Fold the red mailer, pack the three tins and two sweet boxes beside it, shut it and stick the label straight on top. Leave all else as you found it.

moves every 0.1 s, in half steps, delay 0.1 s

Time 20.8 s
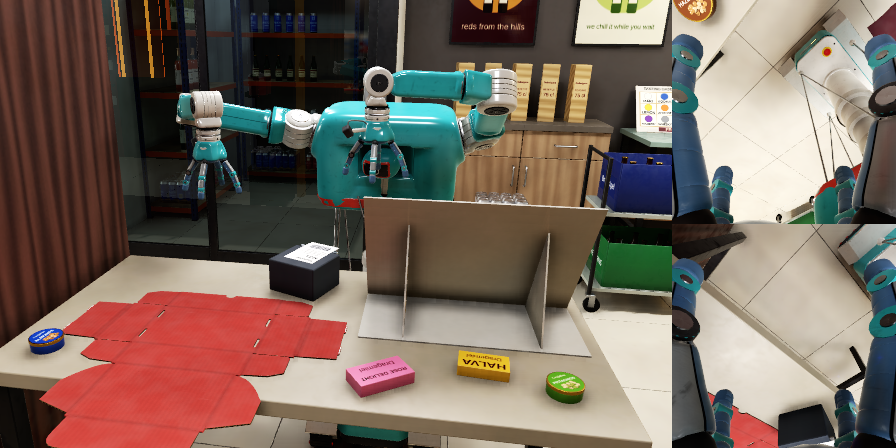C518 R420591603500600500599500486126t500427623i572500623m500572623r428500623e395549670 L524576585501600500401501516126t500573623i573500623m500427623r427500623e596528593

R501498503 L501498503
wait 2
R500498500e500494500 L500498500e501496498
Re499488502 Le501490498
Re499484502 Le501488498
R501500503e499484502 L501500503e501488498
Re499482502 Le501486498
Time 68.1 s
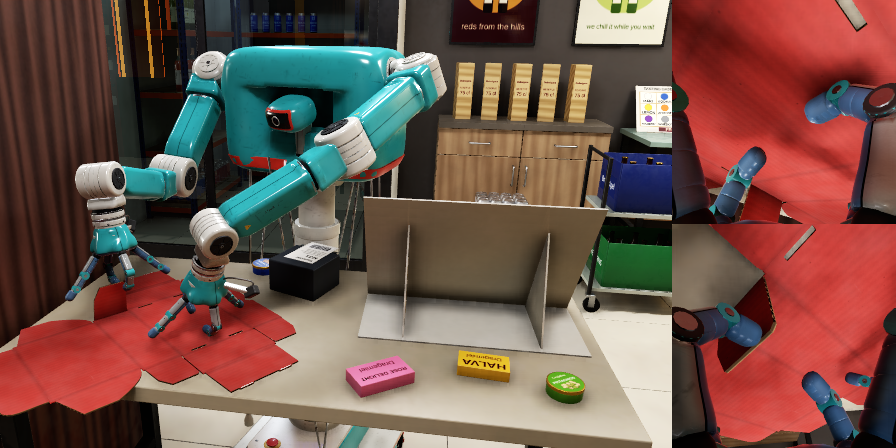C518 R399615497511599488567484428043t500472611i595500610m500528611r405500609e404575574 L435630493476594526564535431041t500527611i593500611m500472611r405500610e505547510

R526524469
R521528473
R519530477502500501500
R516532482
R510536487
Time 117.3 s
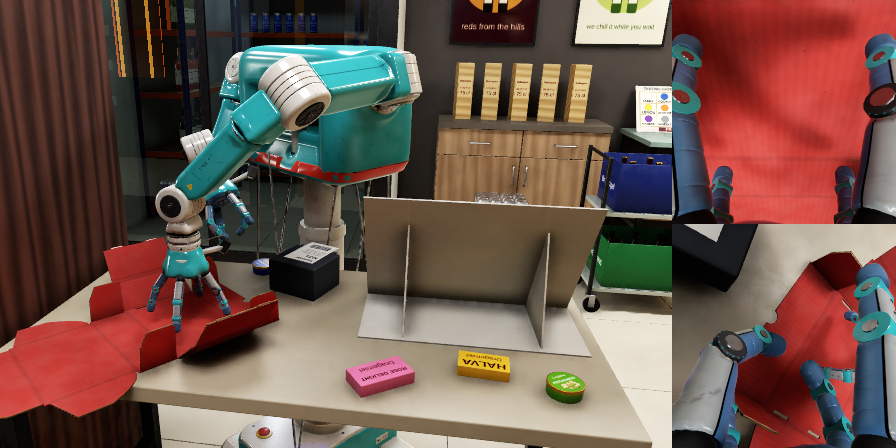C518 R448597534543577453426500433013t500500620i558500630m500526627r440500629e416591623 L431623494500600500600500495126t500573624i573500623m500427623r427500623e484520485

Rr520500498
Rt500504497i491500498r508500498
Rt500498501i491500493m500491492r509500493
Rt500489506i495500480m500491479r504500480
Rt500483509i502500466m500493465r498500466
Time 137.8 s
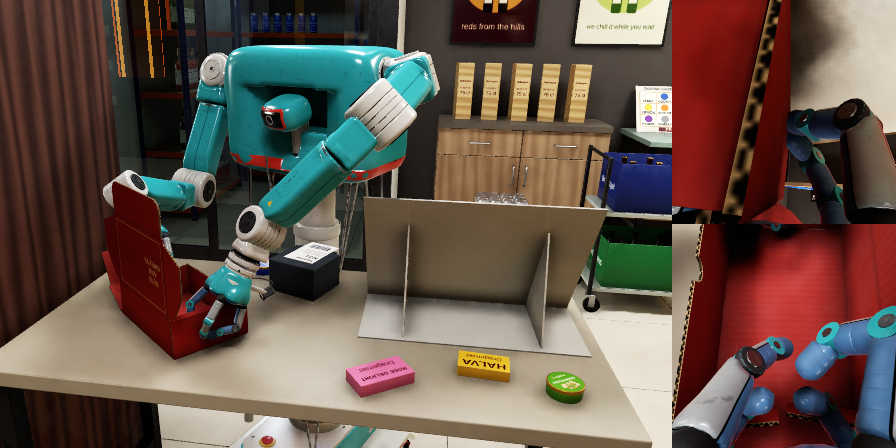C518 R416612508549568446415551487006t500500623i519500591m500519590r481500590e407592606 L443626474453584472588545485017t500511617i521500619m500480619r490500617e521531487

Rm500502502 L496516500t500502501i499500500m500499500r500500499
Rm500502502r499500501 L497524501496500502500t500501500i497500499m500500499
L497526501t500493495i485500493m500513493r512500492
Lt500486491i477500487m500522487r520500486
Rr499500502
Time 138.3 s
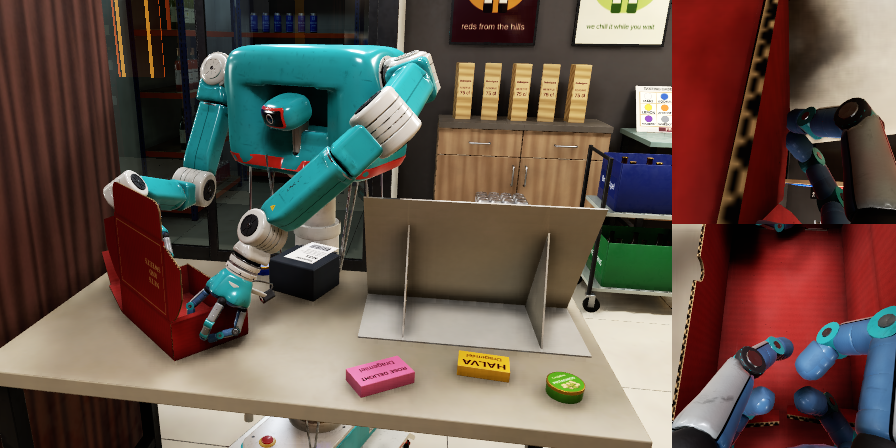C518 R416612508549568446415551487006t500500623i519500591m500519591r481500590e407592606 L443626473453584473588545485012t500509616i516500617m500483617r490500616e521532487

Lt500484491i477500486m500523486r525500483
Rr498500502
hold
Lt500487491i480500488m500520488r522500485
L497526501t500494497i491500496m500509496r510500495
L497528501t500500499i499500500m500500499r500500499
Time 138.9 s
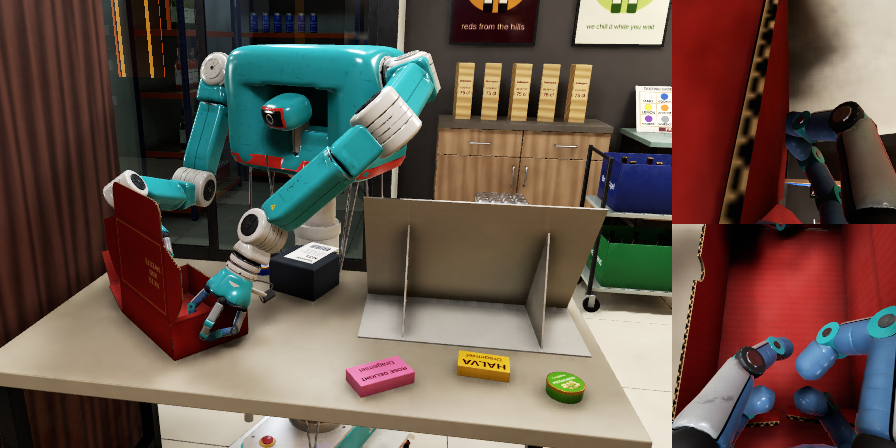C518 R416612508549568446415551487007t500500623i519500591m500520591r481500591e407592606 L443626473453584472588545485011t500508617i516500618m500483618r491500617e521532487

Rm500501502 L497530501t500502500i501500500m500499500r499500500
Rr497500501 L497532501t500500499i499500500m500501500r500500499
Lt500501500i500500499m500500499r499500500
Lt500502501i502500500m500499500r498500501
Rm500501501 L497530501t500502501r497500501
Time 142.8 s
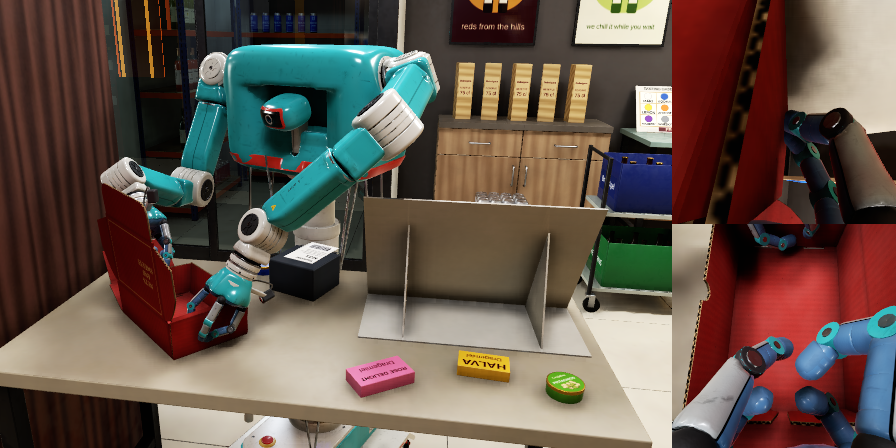C518 R416605508551567446416553487007t500500623i519500591m500520591r480500591e406591605 L443626473452583472588546484010t500506621i518500619m500482621r493500621e523532487

Lt499476481i474501482m497530479r533501469
Lt499477481i474501482m497530480r533501469
Lt499477481i474501482m497530480r533501469
R502496504 Lt499477481i474501482m496530480r533501469
Lt499477480i474501481m496530479r533501468
R502496504 Lt499477480i474501481m496530479r533501468
Lt498476481i474501482m496530480r533501469
Lt498477481i474502482m496530480r533501469
Lt498477480i474502482m496530480r533501468
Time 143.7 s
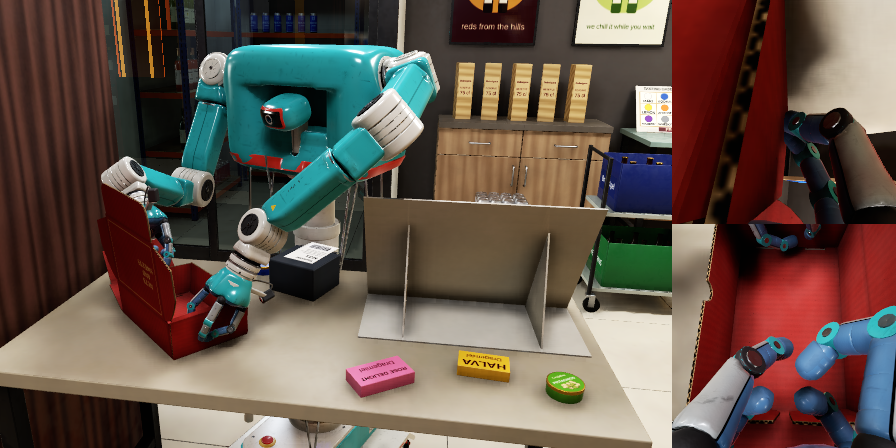C518 R416604509551567446416553487007t500500623i519500591m500520591r480500591e406591605 L443626473452583472588546484010t500506621i518500619m500482621r493500621e523532487

R500498500 Lt498476480i474502482m496530480r533501468
Re498494503 L502500501t498476480i474502482m496530480r533501468e503506502
Re500486504 Lt498476480i474502482m495529480r533501468e501506506
R501500503e503482507 Lt498476480i474502482m495529480r533501468e499504506
Re505478508 Lt498476480i474502482m495529480r533501469e497502508
Re505474508 Lt498478482i478502485m495526483r531502472e496502510
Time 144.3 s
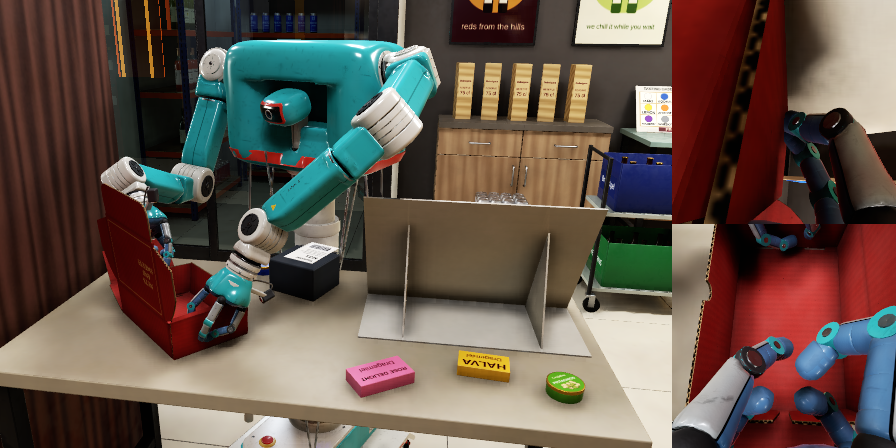C518 R416605509551567446416553487007t500500623i519500591m500520591r480500591e407587606 L443626473452583472588546484010t500506621i518500619m500482621r493500621e522532488

Re505470508 Lt498476480i475502482m495529480r533502468e495502511
Re506466506 L500502500t498476480i475502482m495529480r534502467e496500514
Re506464506 Lt498476479i475502482m495529480r534502467e495500516
Re506464506 Lt498476479i475502482m495529480r532502470e495500516
R501500503e506464506 Lt498476479i475502482m494529480r531502471e495500516
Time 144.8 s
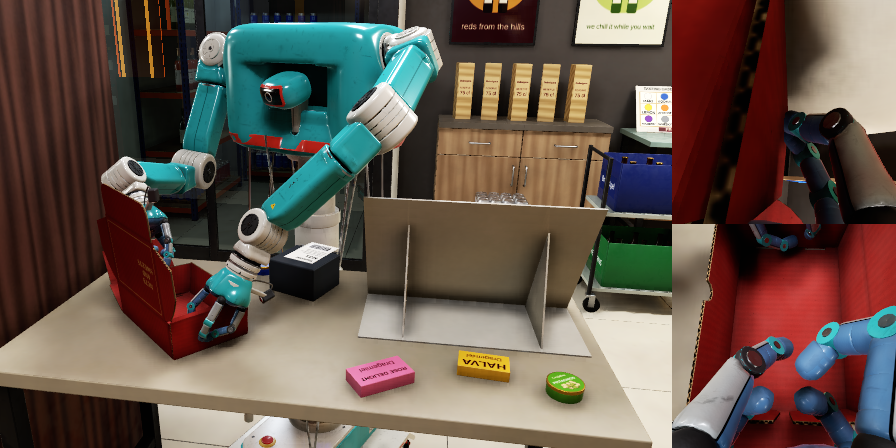C518 R416604509551567446416553487007t500500623i519500591m500520591r480500591e408580607 L443626473452583472588546484010t500506621i518500619m500482621r493500621e520530491

Re505462503 Lt498476480i475502483m494529481r532502470e494500517
Re503460502 Lt498476479i475502482m494529481r533502469e495500520
Re504460500 L502500501t498476479i475502482m494529481r534502467e493498522
Re503460499 Lt498476479i475502482m494529481r533502468e491498522
R502496501e503462499 Lt498476479i475502482m494529481r532502470e490498524
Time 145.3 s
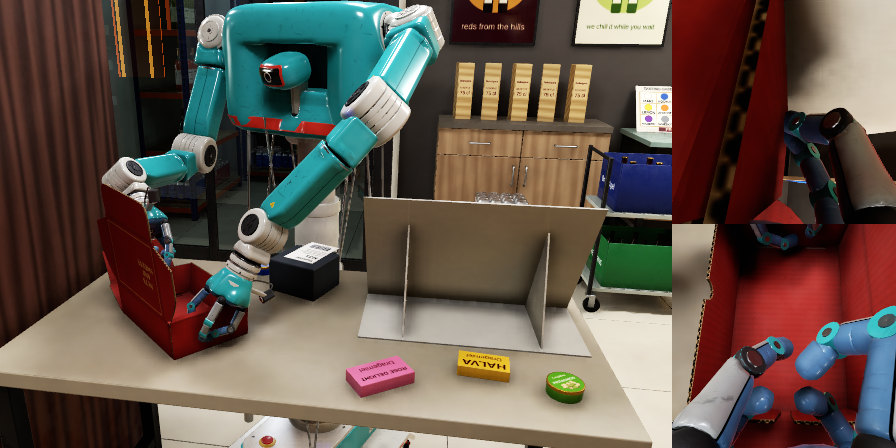C518 R416605509551567446416553487007t500500623i519500591m500520591r480500591e409567608 L443626474452583472587546485010t500506621i518500619m500482621r493500621e517528496

Re501466498 Lt498476479i475502482m494529481r532502470e492500521
Re502474497 L501500498t498476479i475502482m494528481r533502469e496502518
R500496500e502478497 L501498498t498476479i475502482m493528481r533502468e497502517
R500494500e501484498 Lt498476479i475502482m493528481r532502470e497502512
Re500490500 Lt497476479i475502482m493528481r531502471
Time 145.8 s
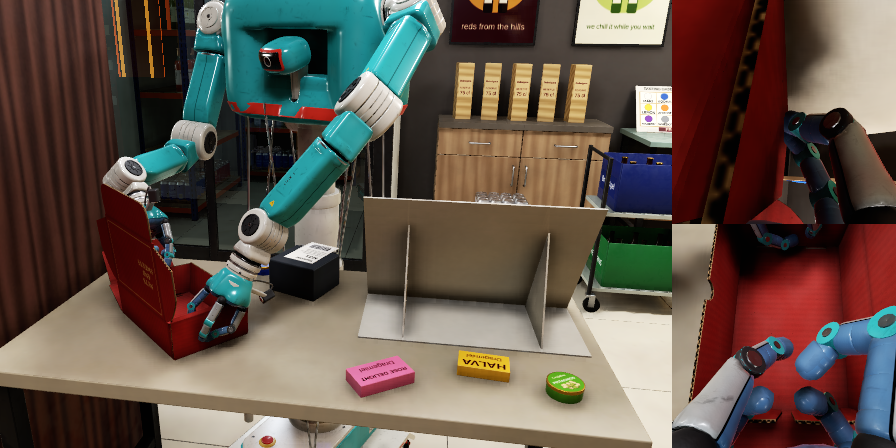C518 R416604509550567446416552487007t500500623i519500591m500520591r480500591e409560607 L443626474452583472588546485010t500506621i518500619m500482621r493500621e515526501

Lt497476479i476502483m493528482r532502471
Lt497476479i476502483m493528482r532502470
Lt497476479i476503483m493528482r532502470
Lt497476479i476503483m493528482r532502470
Lt497476479i476503483m493528482r532502470
R501498503 L500498500t497475479i476503483m492528482r532502470
R504498509500502500500 L501498506497502501500t497475479i476503483m492528482r532502470
R509496520500504500500 L502498515499504502500t497475478i476503483m492528482r532502470
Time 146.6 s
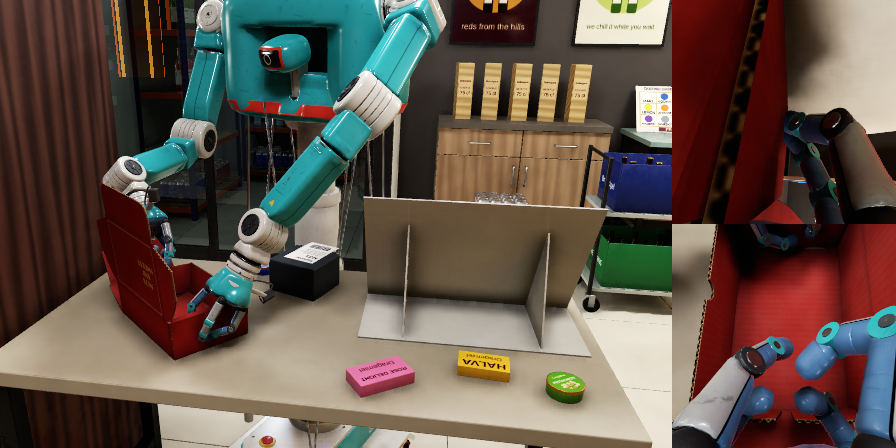C518 R416604509550567445416553487007t500500623i519500591m500520591r480500591e410560608 L443626474452583472588546484010t500506621i518500619m500482621r493500621e515526501

R515496537500506500500 L503500530499508502500t497475478i476503483m492528482r532502471
R519498552500510500500 L505498541499512502500t497476479i476503483m492528482r533502469
R524498564500514500500 L505500553499514502500t497476479i476503483m492527482r533502469
R529496570500516500500 L506500558499516502500t497475478i476503483m492527482r533502469
R532496574500516500500 L506500563499516502500t497475478i476503483m492527482r532502470
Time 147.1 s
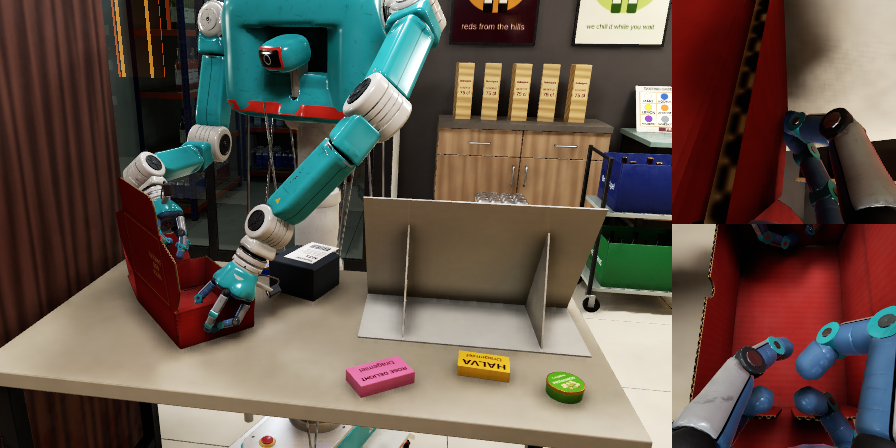C518 R421604524544567440415553497007t500500623i519500591m500520591r480500591e419566626 L444626485449583477585546475010t500506621i518500619m500482621r493500621e520527499

R530498573500516500500 L505500560497516501500t497476479i477503484m491527483r532502470
R526498564500514500500 L505500557499516502500t497476479i477503483m491527482r532502470
R523498554500512500500 L503500552499514502500t497475479i477503484m491527483r532503471
R518498539500508500500 L504500535499510502500t497475478i477503484m491527483r532503470
R509498527499502502500 L502500523t497475478i477503483m491527482r532503470
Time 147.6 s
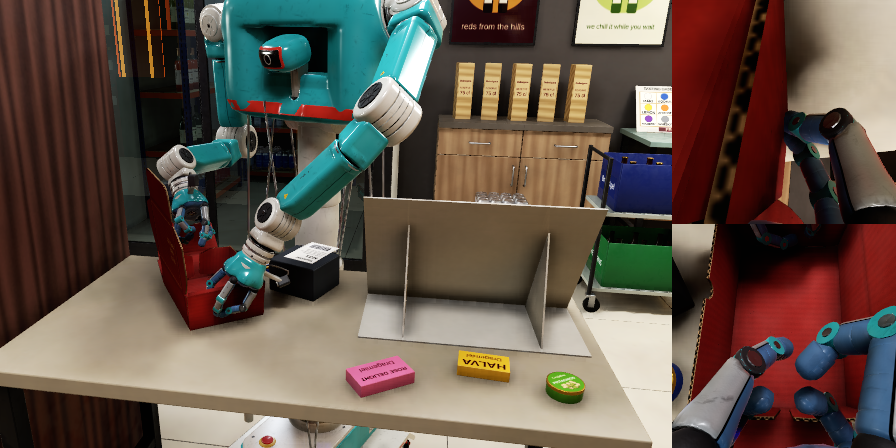C518 R428604540536567435415552507007t500500623i519500591m500520591r480500591e432567643 L445625499446583484581546464010t500506621i518500619m500482621r493500621e524529499

R496496526499490509500 L500500512499502502500t497476479i477503484m491527483r532503470
R482494533501476517500 Lt497476479i477503484m491527483r532503470
R473490544500460526500 Lt497475478i477503484m491527483r531503472
R466488554499448535500 Lt497475478i477503484m490527483r531503472
R461486563500440542500 Lt497475478i477503484m490527483r532503471
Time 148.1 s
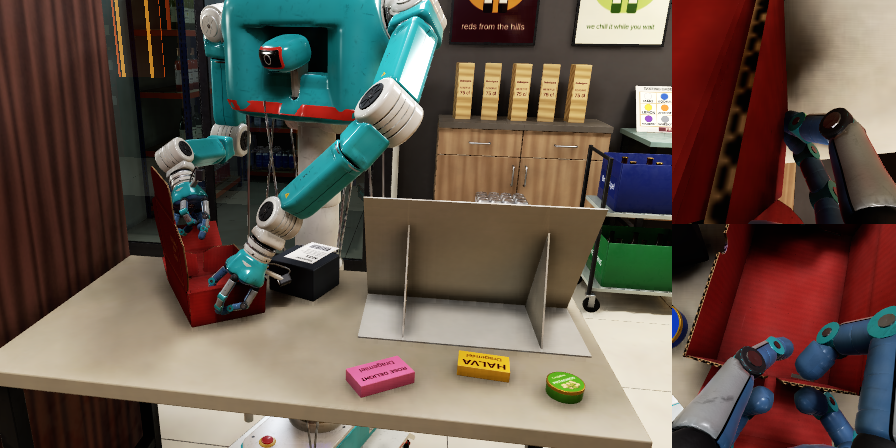C518 R422603551538575445408534482007t500500623i519500591m500520591r480500591e420566651 L445625500446583484581546463010t500506621i518500619m500482621r493500621e524529499

R459484569499432547500 Lt496476479i477503484m490527483r532503471
R458486571501430548500 Lt496476479i477503484m490526483r532503471
R458486571501430548500 Lt496475478i477503484m490526483r531503472
R459486569499432547500 Lt496475478i478503484m490526483r531503472
R463486567501436543500 Lt496475478i478503484m490526483r532503471
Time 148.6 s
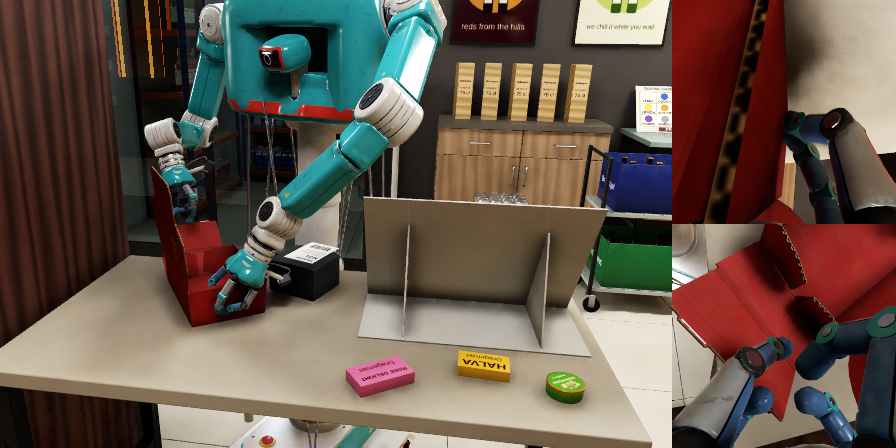C518 R411600570527590467432494427007t500500623i519500591m500520591r480500591e396558661 L445625500446583484581546463010t500506621i518500619m500482621r493500621e524529499

R468488560503446537500 Lt496476478i478503484m489526483r532503470
R472490549500456531500 Lt496475479i478504485m489526484r532503471
R481492535501470522500 Lt496475479i478504485m489526484r531503473
R488494523500480514500 Lt496476479i478504485m489526484r531503473
R494496510500490507500 Lt496476479i478504484m489526484r532503471
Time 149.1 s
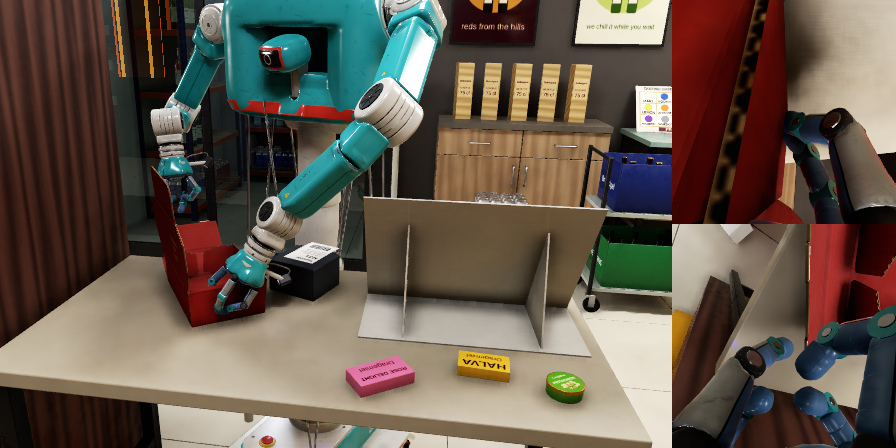C518 R404598582513596475466481408007t500500623i519500591m500520591r480500591e385550667 L445625500446583484581546463010t500506621i518500619m500482621r493500621e524529499

R498498503 Lt496476479i478504485m489526484r532503471
Lt496475478i478504485m489526484r531503472
Lt496475478i478504484m489526484r531503472
Rm500500501 Lt496476479i478504485m489526484r532503472
Rt500490504i503500510m500503510r497500510 Lt496476479i478504484m489526484r532503471
Rt500469507i517500526m500517526r483500526 Lt496476479i478504485m489526484r532503472
Rt500445504i540500531m500539531r461500531 Lt496475478i478504484m489526484r531503473
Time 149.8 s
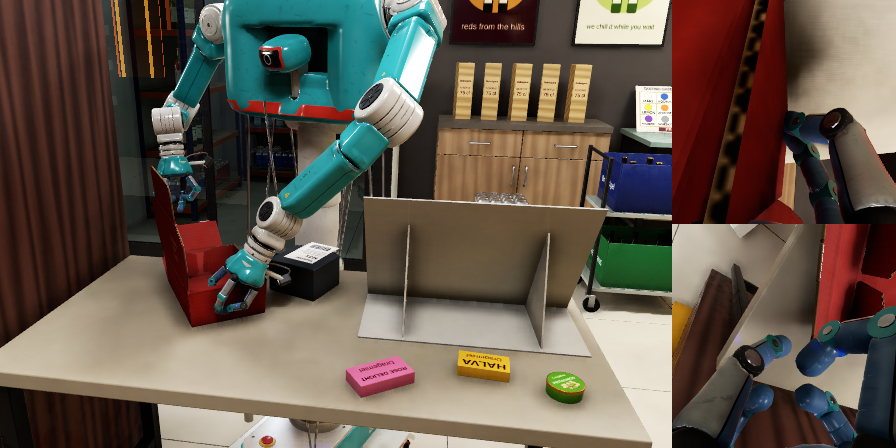C518 R404598583512596476468481407013t500494626i520500597m500521597r479500597e384549668 L445625500446583484581546463010t500506621i518500619m500482621r493500621e524529499

Rt500442497i548500521m500547521r453500521 Lt496475478i478504484m489526484r531503473
Ri535500508m500534508r466500508 Lt496476478i478504484m489526484r531503472
Rt500480494 Lt496476479i478504484m489526484r531503472
Rt500491497i508500499m500508499r492500499 Lt496476478i478504484m489526484r531504472
Rt500495498
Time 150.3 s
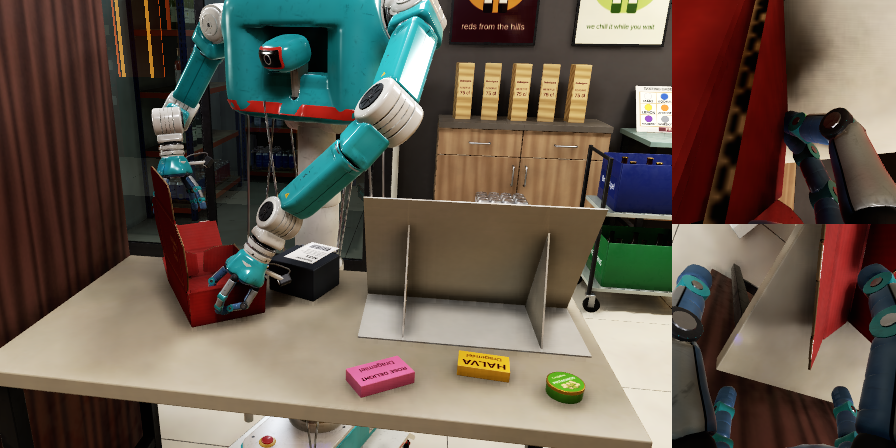C518 R404598583512596476468481407126t500430624i570500624m500570624r430500624e384549668 L445625500446583484581546463010t500505620i518500619m500482621r493500621e524529499

R501498503t500502499i497500499m500497499r503500499
R501500503t500512500i488500500m500489500r511500500 Lt496476479i478504484m489526484r531504472
R500502504t500512500m500489500r511500500 Lt496476479i478504484m489525484r531504473
R499504506t500510499i490500499m500490499r511500499 Lt496476479i478504484m489525484r531504473
R499504506t500506499i490500499m500490499r510500499 Lt496476479i478504483m489525484r531504472
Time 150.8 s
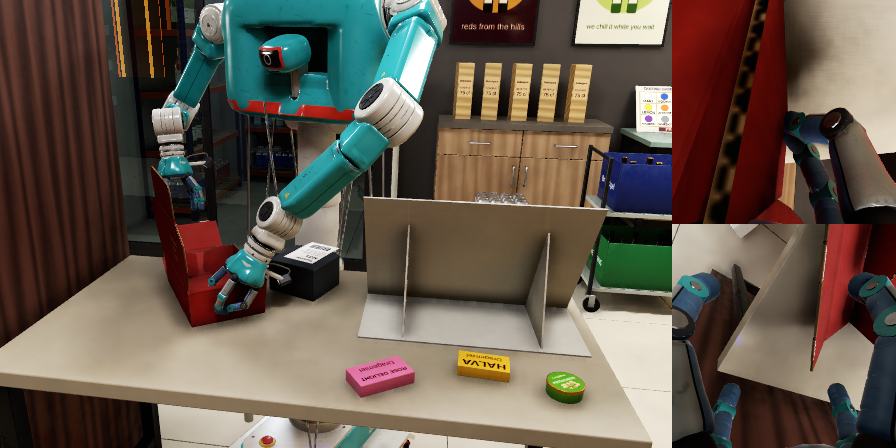C518 R403599583512596476468481407106t500441624i560500624m500560624r441500624e385549668 L445625500446583484581546463010t500505620i518500619m500482621r493500621e524529499

R500502504t500505500i489500500m500489500r510500500 Lt496476479i478504484m489525484r531504472
R500502504t500505500i495500500m500495500r505500500 Lt496476479i477504484m489525484r531504472
R499504506t500506500i496500500m500496500r504500500 Lt496476479i477504484m489525484r531504472
R499504506t500499500i493500500m500493500r507500500 Lt496476479i477504484m489525484r531504472
R500502504t500510500i477500497m500477497r523500497 Lt496476479i477504483m489525484r531504472
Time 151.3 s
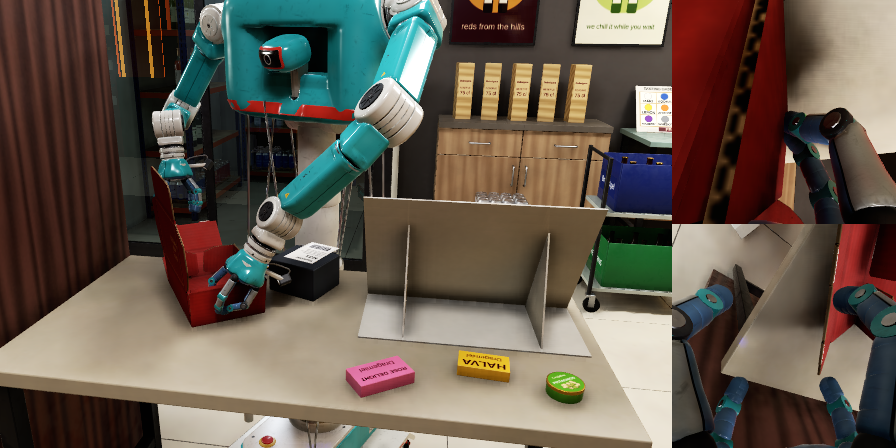C518 R403601585512596476468481407088t500448623i549500623m500549623r451500623e385549670 L445625500446583484581546463010t500505620i518500619m500482621r493500621e524529499

R501502506t500503500i499500500m500499500r500500501 Lt496476479i477504483m489525484r531504472
R501504506i506500500m500506500r494500500 Lt496476479i477504483m489525484r531504472
R500504504 Lt496476480i477504484m489525485r531504473
R499504506 Lt496476480i477504484m489525485r531504473
R499502506 Lt496476479i477505483m489525484r531504472
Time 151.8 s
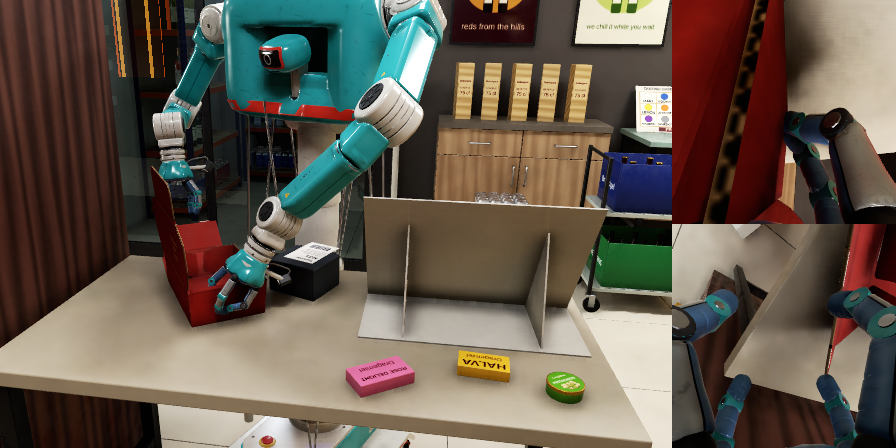C518 R403602586512596476468481407084t500451623i548500623m500548623r451500623e385548671 L445625500446583484581546463010t500505621i518500619m500482621r493500621e524529499

R500502504 Lt496476478i477505483m489525484r531504472
R500508504 Lt496476479i477505484m489525485r531504473
R502530504 Lt496476478i477505483m489525484r531504473
R504550500 Lt496476479i477505484m489525485r531504473
R504544493 Lt496476479i477505483m489525485r531504474
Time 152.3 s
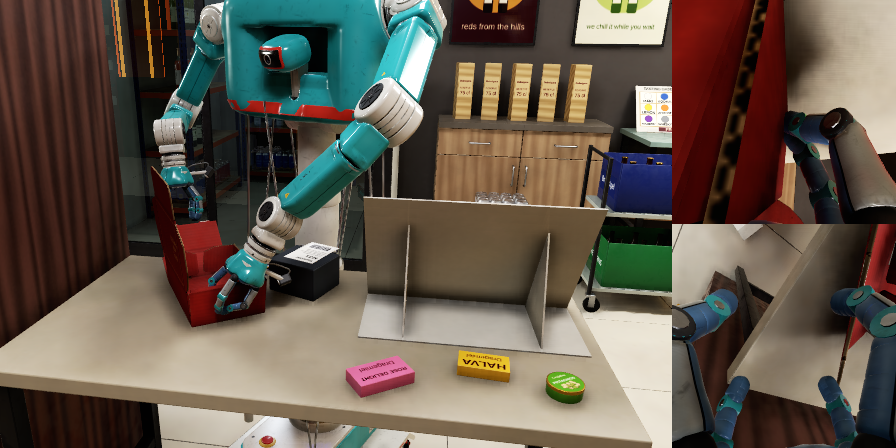C518 R403609587512596476468481407085t500451623i549500623m500549623r451500623e387549672 L445625500446583484581546463010t500505620i518500619m500482621r493500621e524529499

R509522482 Lt496476479i477505483m489525484r531504472
R522482457 Lt496476479i477505483m489525484r531504472
R533450431 Lt496476479i477505483m489525485r531504473
R542448418 Lt496476479i477505483m489525485r531504474
R544462414 Lt496476479i477505483m489525485r531504473
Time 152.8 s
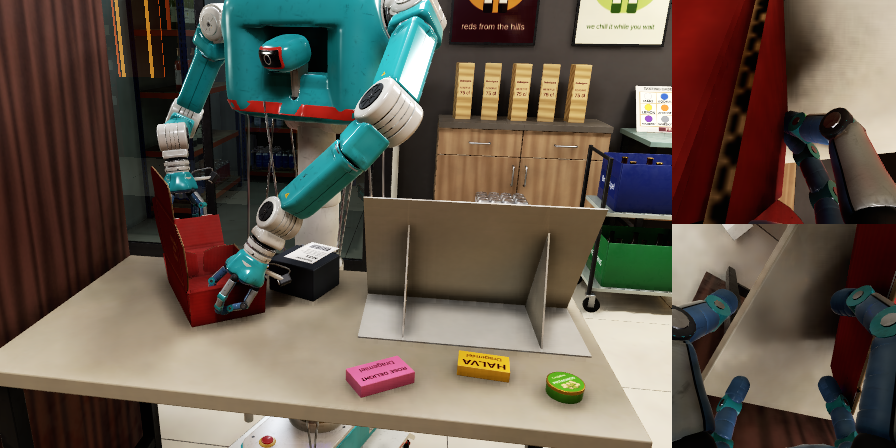C518 R410605573512596475468480407085t500451623i549500623m500549623r451500623e389556658 L445625500446583484581546463010t500505620i518500619m500482621r493500621e524529499

R543478416 Lt496476479i477505483m489525485r530504474
R541488419 Lt496476479i477505483m489525485r530505474
R538502424 Lt496476479i477505483m489525485r531504473
R535516432 Lt496476479i477505483m489525485r531504472
R527528449503500502500 Lt496476479i477505483m489525485r531505473
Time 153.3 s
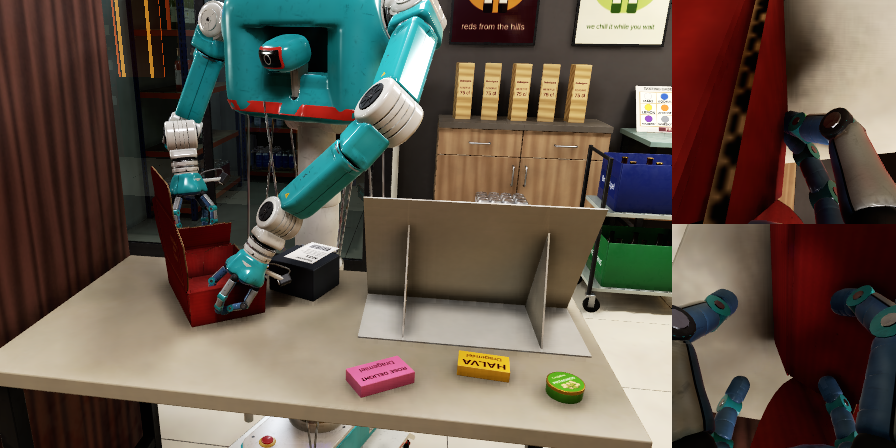C518 R420603553512596476468481407085t500451623i549500623m500549623r451500623e394561638 L445625500446583484581546463010t500505620i518500619m500482621r493500621e524529499

R520530463505500503500 Lt496476479i477505483m489525485r530505474
R510520480503500502500m500501501 Lt496476479i477505483m489525485r530505474
Lt496476479i477505483m489525485r531505473
Lt496476479i477505483m489525485r531505472
Lt496476479i477505483m489525485r531505473
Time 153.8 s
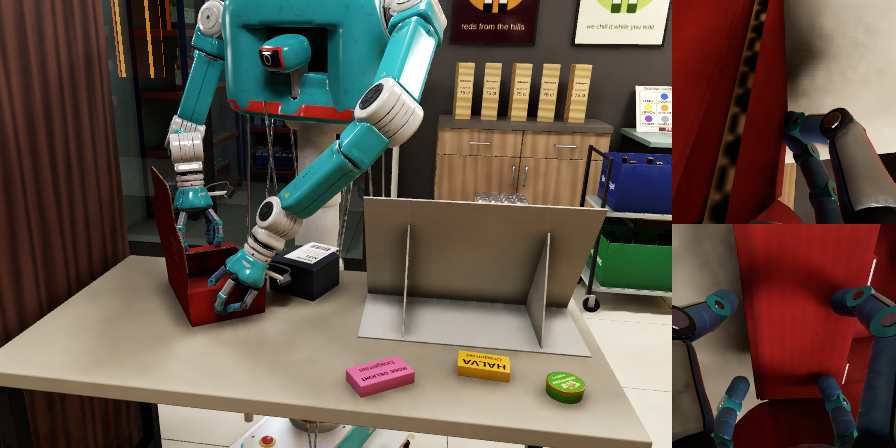C518 R423608547511597478468483407084t500451623i549500623m500549623r451500623e398562628 L445625500446583484581546463010t500505620i518500619m500482621r493500621e524529499

R502502501 Lt496476479i477505483m489525485r531505474
R504516498508500503500m500501500 Lt496476479i477505483m489525485r531505474
R506530494513500506500 Lt496476479i477505482m489524485r530505474
R504532498511500505500 Lt496476479i477505483m489524485r530505475
R502528501508500503500t500502500i498500500m500497500r503500500 Lt496476479i477505482m489524485r530505474
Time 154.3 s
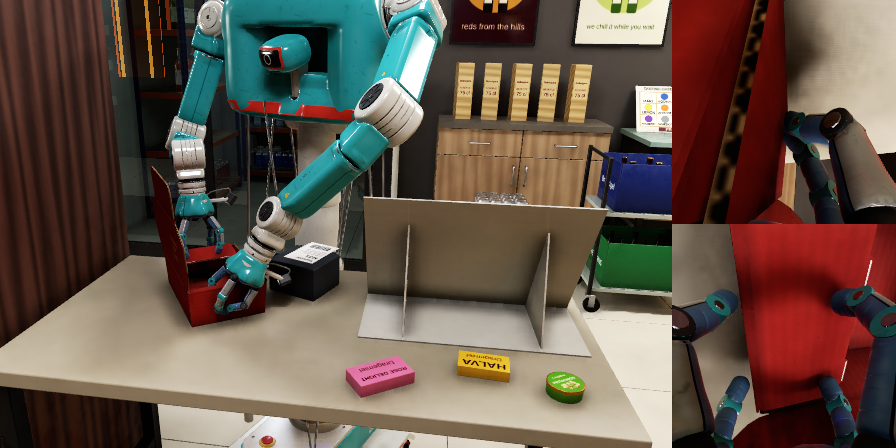C518 R424613546508598484468488406086t500451623i549500623m500550623r451500623e400562624 L445625500446583485581546463010t500505620i518500619m500482621r493500621e524529499

R498526503505500503500t500505500i492500500m500493500r508500500 Lt496476479i477505482m489524485r530505474
R500522504503500502500t500512499i482500498m500482498r518500498 Lt496476479i477505482m489524485r530505474
R500518504t500522496i467500493m500468493r531500493 Lt496476479i477505482m489524485r530505474
R499514506498500499500t500531490i457500483m500457483r541500483 Lt496476479i477505482m489524485r530505474
R501512503495500497500t500520494i474500491m500475492r530500490 Lt496476479i477505482m489524485r530505474
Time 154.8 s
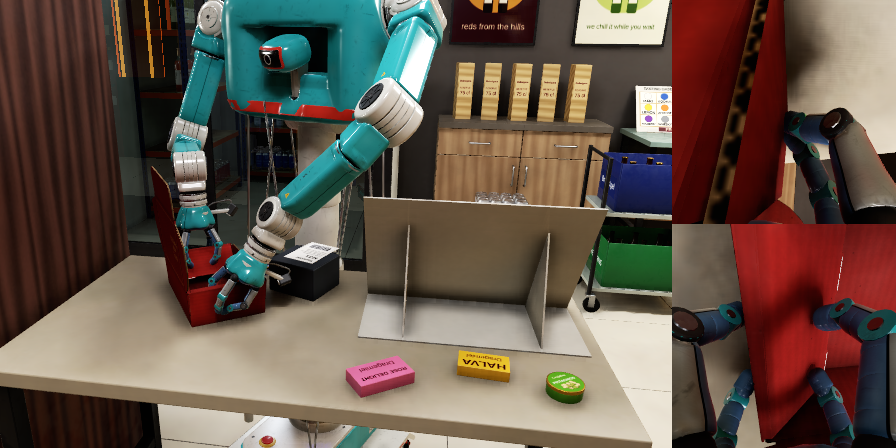C518 R423620548506599487468490406039t500470621i522500618m500522618r470500620e400562625 L445625500446583484581546463010t500505620i518500619m500482621r493500621e524529499

R504508498t500505498i497500499m500498500r512500496 Lt496476479i477505482m489524485r529505476
R506506494495500497500t500493502i511500505m500511505r497500501 Lt496476479i477506482m489524485r529505475
R505508496493498496500t500494503i510500505m500510505r495500503 Lt496476480i477506483m489524486r529505476
R504508498t500494503i508500504m500508503r494500503 Lt496476480i477506483m489524486r529505476
R500506500t500498501i503500501m500503501r498500501 Lt496476480i477506483m489524486r529505476
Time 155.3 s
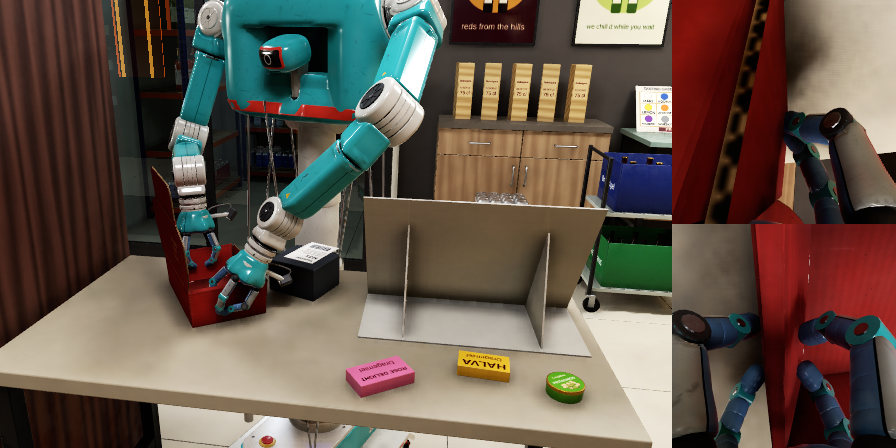C518 R423622548508598483468487406041t500469621i524500619m500524620r470500621e401563627 L445625499446583484581546463010t500505621i518500619m500482621r493500621e524529499

R499506502497500498500 Lt496476479i477506482m489524485r531505473
R498506503t500501501i500500502m500500502r502500501 Lt496476479i477506482m489524485r530505474
R498504503498500499500t500512497i485500496m500485496r517500496 Lt496476479i477506482m489524485r529506475
R499502502500500500500t500522491i472500486m500472486r531500486 Lt496476479i477506482m489524485r529506475
R500500504513500506500t500526487i467500479m500467479r536500480 Lt496476479i477506482m489524485r529506475
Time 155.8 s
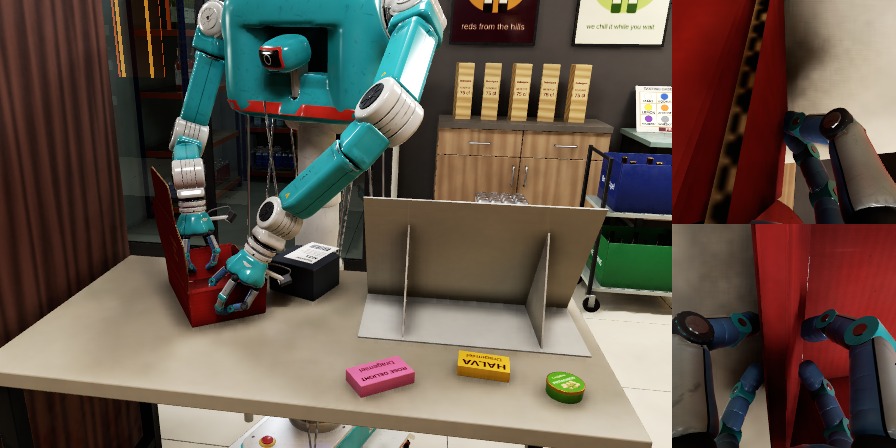C518 R422624549509598483468486406027t500476620i516500618m500516618r476500620e400563628 L445625500446583484581546463010t500505621i518500619m500482621r493500621e524529499

R501496503523500512500t500519490i477500485m500477485 Lt496476479i477506482m489524485r530506474
R501494503516500508500t500515493i481500489m500481489r527500484 Lt496476479i477506482m489524485r529506476
R497494508502500508500i482500490m500482490r526500484 Lt496476479i476506483m489524486r528506477
R495494508484498530500r526500484 Lt496476479i477506483m489524486r530506475
R495494504469498554500t500512494i485500491m500485491r523500486 Lt496476478i476506482m489524485r530506474
